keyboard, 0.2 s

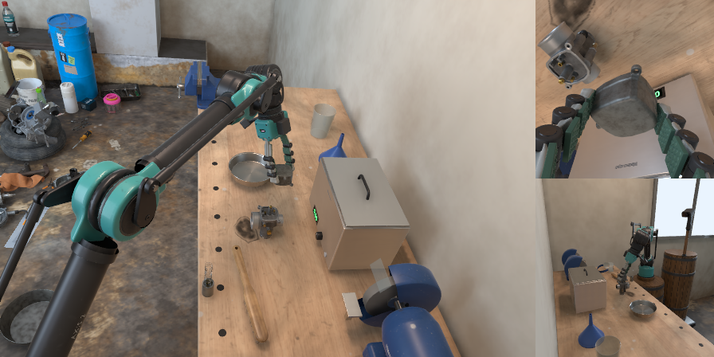R 134 728 854, 32 91 -25, 62 0 78, 60. Camera 903, 9 66 74, 99 -13 0

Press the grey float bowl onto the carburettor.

> a4 f3 s12 x9
